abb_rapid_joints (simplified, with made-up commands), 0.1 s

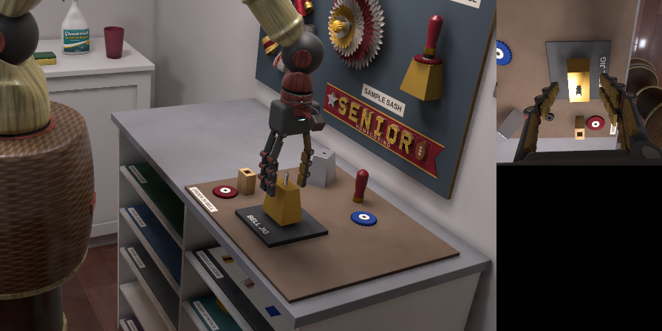R joints 9 23 29 88 0 41 -126, 615 -90 114, 0 0 -100, -89 -45 0, 73. Torso joints 255. Base. Camera 401 -1279 714, 10 90 -43, 99 -7 9
MoveAbsJ [8.9,22.5,28.7,88.1,0.3,40.7,-125.7], v10, fine, tool0;
g_MoveTo 73.2;
Set_torso [255.3];
Set_base [0.0,0.0,0.0];

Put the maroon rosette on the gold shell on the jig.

MoveAbsJ [8.0,19.3,28.1,90.1,0.2,42.6,-128.7], v150, fine, tool0;
Set_base [0.1,0.0,0.0];
